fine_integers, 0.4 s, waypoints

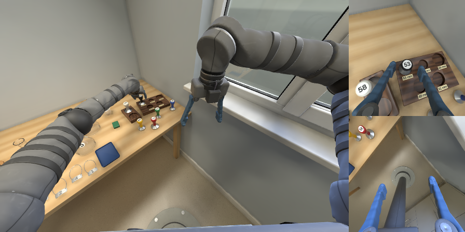R 400 -115 309, 0 0 -100, 10 -100 0, 124. L 850 235 104, 61 6 -79, 11 -99 0, 66. Camera 101 -3 629, 71 -2 -70, -3 -100 0
39956,-11477,30946,-31374,-1563,2,12400,84992,23526,10380,-29421,-1585,-10011,6559

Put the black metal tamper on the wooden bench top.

39964,-11488,30942,-31364,-1564,7,12400,86922,23735,7938,-29386,-1604,-10097,6559
